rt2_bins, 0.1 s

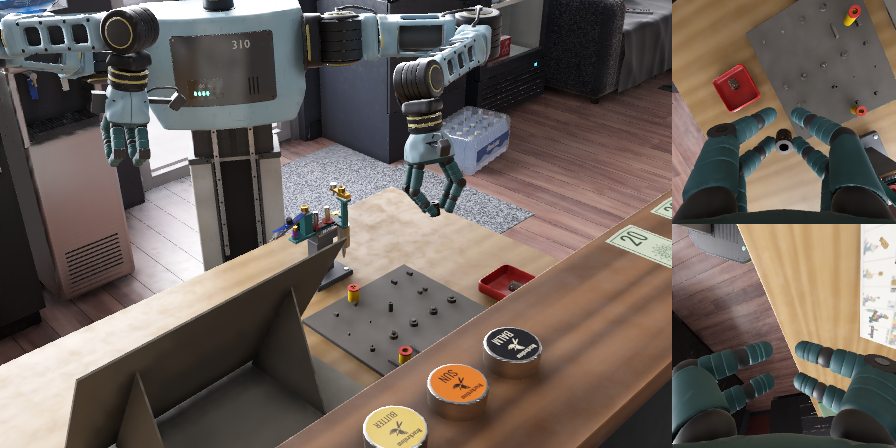R 429 -172 1120, 5 -20 -98, 96 26 0, 18, tips 19 -17 109, 19 17 109, -19 17 109, -19 -17 109. L 425 351 993, 27 10 -96, 11 -99 -8, 14, tips 19 15 131, 19 -15 131, -19 -16 131, -19 16 131. Base. Camera 1593 21 1639, -86 11 -49, 14 99 -3

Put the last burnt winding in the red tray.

0 128 128 128 128 128 128 213 128 128 128 128 128 128 128 128 128 128 128 128 133 146 119 126 121 153 223 128 128 128 128 128 128 128 128 128 128 128 128 128 128 128
